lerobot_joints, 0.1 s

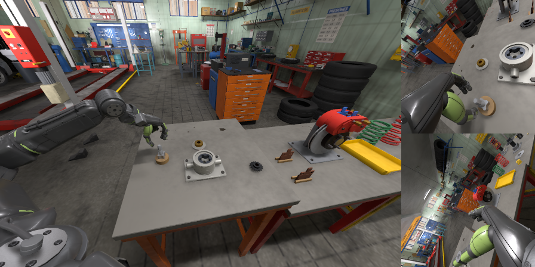R joints -5 48 68 128 105 -75 90, 323 -367 321, 44 89 7, 89 -42 -19, 96, tips 15 -12 123, 21 106 124, 4 106 125, -13 107 122, -28 104 102. L joints 57 87 -41 117 85 -69 18, 428 372 119, 1 0 -100, -97 23 -1, 41, tips 15 -19 124, 24 -75 125, 6 -75 125, -10 -40 66, -22 -39 60. Torso joints 331. Base. Head 23 36. Camera 100 35 466, 74 32 -59, 40 -92 0
{"right_j1.pos": -4.8, "right_j2.pos": 48.4, "right_j3.pos": 68.5, "right_j4.pos": 128.2, "right_j5.pos": 104.7, "right_j6.pos": -74.8, "right_j7.pos": 89.7, "right_grip.pos": 100, "right_thumb_x.pos": 14.9, "right_thumb_y.pos": -12.0, "right_thumb_z.pos": 123.1, "right_index_x.pos": 21.1, "right_index_y.pos": 105.6, "right_index_z.pos": 124.2, "right_middle_x.pos": 3.9, "right_middle_y.pos": 106.3, "right_middle_z.pos": 125.3, "right_ring_x.pos": -12.6, "right_ring_y.pos": 106.7, "right_ring_z.pos": 121.6, "right_little_x.pos": -28.2, "right_little_y.pos": 104.3, "right_little_z.pos": 102.2, "left_j1.pos": 56.7, "left_j2.pos": 87.1, "left_j3.pos": -41.0, "left_j4.pos": 117.1, "left_j5.pos": 84.9, "left_j6.pos": -68.6, "left_j7.pos": 17.6, "left_grip.pos": 43, "left_thumb_x.pos": 15.3, "left_thumb_y.pos": -19.0, "left_thumb_z.pos": 124.0, "left_index_x.pos": 23.7, "left_index_y.pos": -74.8, "left_index_z.pos": 125.2, "left_middle_x.pos": 6.4, "left_middle_y.pos": -74.7, "left_middle_z.pos": 125.0, "left_ring_x.pos": -9.8, "left_ring_y.pos": -40.3, "left_ring_z.pos": 66.2, "left_little_x.pos": -21.7, "left_little_y.pos": -39.3, "left_little_z.pos": 59.9, "t1.pos": 331.4, "forward.pos": 0.0, "left.pos": 0.0, "turn_left.pos": 0.0, "pan.pos": 23.5, "tilt.pos": 35.8}

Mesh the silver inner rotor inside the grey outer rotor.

{"right_j1.pos": -4.8, "right_j2.pos": 48.4, "right_j3.pos": 68.5, "right_j4.pos": 128.2, "right_j5.pos": 104.7, "right_j6.pos": -74.8, "right_j7.pos": 89.7, "right_grip.pos": 100, "right_thumb_x.pos": 14.9, "right_thumb_y.pos": -12.0, "right_thumb_z.pos": 123.1, "right_index_x.pos": 21.1, "right_index_y.pos": 105.6, "right_index_z.pos": 124.3, "right_middle_x.pos": 3.9, "right_middle_y.pos": 106.3, "right_middle_z.pos": 125.3, "right_ring_x.pos": -12.6, "right_ring_y.pos": 106.7, "right_ring_z.pos": 121.6, "right_little_x.pos": -28.2, "right_little_y.pos": 104.3, "right_little_z.pos": 102.2, "left_j1.pos": 55.4, "left_j2.pos": 87.8, "left_j3.pos": -41.8, "left_j4.pos": 117.8, "left_j5.pos": 84.1, "left_j6.pos": -66.5, "left_j7.pos": 18.1, "left_grip.pos": 36, "left_thumb_x.pos": 15.3, "left_thumb_y.pos": -23.9, "left_thumb_z.pos": 124.0, "left_index_x.pos": 23.7, "left_index_y.pos": -69.8, "left_index_z.pos": 125.2, "left_middle_x.pos": 6.4, "left_middle_y.pos": -70.7, "left_middle_z.pos": 125.0, "left_ring_x.pos": -9.9, "left_ring_y.pos": -40.6, "left_ring_z.pos": 65.6, "left_little_x.pos": -21.5, "left_little_y.pos": -39.3, "left_little_z.pos": 60.0, "t1.pos": 331.4, "forward.pos": 0.1, "left.pos": -0.1, "turn_left.pos": 0.0, "pan.pos": 23.5, "tilt.pos": 35.8}
